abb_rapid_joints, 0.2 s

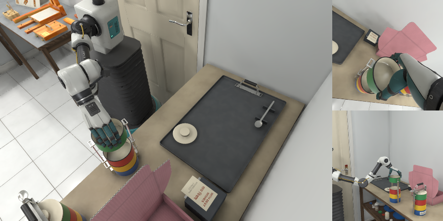R joints 68 43 78 26 -103 3, 564 -559 1046, 1 -3 -100, 94 -34 2, 96, tips 15 -13 121, 21 115 118, 4 115 120, -13 112 118, -28 106 100. Torso joints 230. Base. Camera 1004 -766 1649, -39 50 -77, 84 53 -9
MoveAbsJ [68.3,42.8,78.3,26.4,-103.1,3.4], vmax, fine, tool0;
g_MoveTo 96.0;
Set_thumb [14.6,-13.3,121.4];
Set_index [21.3,114.9,118.2];
Set_middle [4.0,115.2,119.9];
Set_ring [-12.6,112.2,118.5];
Set_little [-27.9,106.0,100.4];
Set_torso [230.4];
Set_base [0.0,0.0,0.0];

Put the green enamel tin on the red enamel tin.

MoveAbsJ [66.8,43.4,79.1,27.4,-102.3,4.2], vmax, fine, tool0;
Set_thumb [13.7,16.2,125.5];
Set_index [20.6,99.5,123.2];
Set_middle [4.7,106.1,121.3];
Set_ring [-11.5,106.6,120.3];
Set_base [0.1,0.0,0.0];
